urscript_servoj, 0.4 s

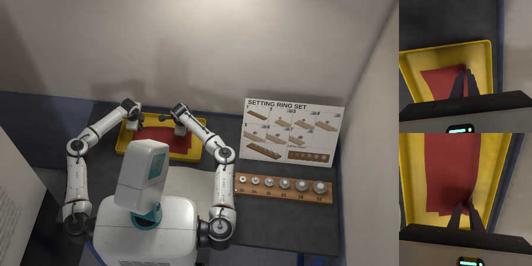R joints 83 6 -88 49 73 -78 -40, 651 -65 27, 24 -2 -97, 97 -8 24, 22. L joints 90 17 -103 53 -90 68 -57, 668 152 28, 24 -2 -97, 97 -8 24, 10. Torso joints 350. Base. Camera -445 -222 1739, 54 4 -84, 5 -100 -2
servoj([1.4516, 0.0972, -1.5343, 0.8573, 1.2755, -1.3536, -0.6999]) # right
rq_move(212) # right
servoj([1.5682, 0.2925, -1.7935, 0.9176, -1.5682, 1.1811, -0.9995]) # left
rq_move(234) # left
set_torso([0.350])
set_base([0.000, 0.000, 0.0000])

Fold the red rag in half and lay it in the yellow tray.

servoj([1.4500, 0.0985, -1.5359, 0.8627, 1.2723, -1.3505, -0.6945]) # right
servoj([1.5692, 0.2950, -1.7956, 0.9245, -1.5711, 1.1779, -0.9945]) # left
rq_move(210) # left
